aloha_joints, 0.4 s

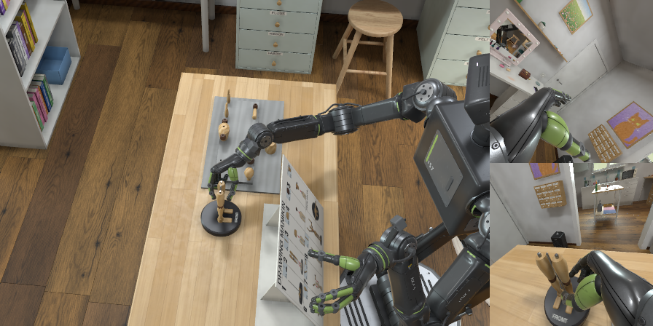R joints 39 28 -25 71 54 -47 39, 668 -196 96, 20 69 -70, 96 -28 0, 18, tips 15 23 124, 15 69 125, 6 43 74, -10 41 66, -22 39 60. L joints 44 26 -10 127 -14 -83 113, 556 305 485, 98 -22 2, -22 -97 -9, 96, tips 15 12 123, 21 -106 124, 4 -106 125, -13 -107 122, -28 -104 102. Torso joints 474. Base. Camera 839 824 1599, -14 -60 -79, -98 20 3
[0.766, 0.448, -0.166, 2.218, -0.238, -1.450, 1.970, 1.00, 0.015, 0.012, 0.123, 0.021, -0.106, 0.124, 0.004, -0.106, 0.125, -0.013, -0.107, 0.122, -0.028, -0.104, 0.102, 0.688, 0.483, -0.432, 1.247, 0.950, -0.812, 0.675, 0.19, 0.015, 0.023, 0.124, 0.015, 0.069, 0.125, 0.006, 0.043, 0.074, -0.010, 0.041, 0.066, -0.022, 0.039, 0.060, 0.474, 0.000, 0.000, 0.000]

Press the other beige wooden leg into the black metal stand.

[0.765, 0.448, -0.166, 2.219, -0.238, -1.449, 1.970, 1.00, 0.015, 0.012, 0.123, 0.021, -0.106, 0.124, 0.004, -0.106, 0.125, -0.013, -0.107, 0.122, -0.028, -0.104, 0.102, 0.686, 0.473, -0.435, 1.243, 0.937, -0.803, 0.680, 0.12, 0.015, 0.028, 0.123, 0.016, 0.062, 0.124, 0.006, 0.043, 0.073, -0.010, 0.041, 0.066, -0.021, 0.039, 0.059, 0.475, 0.000, 0.000, 0.000]
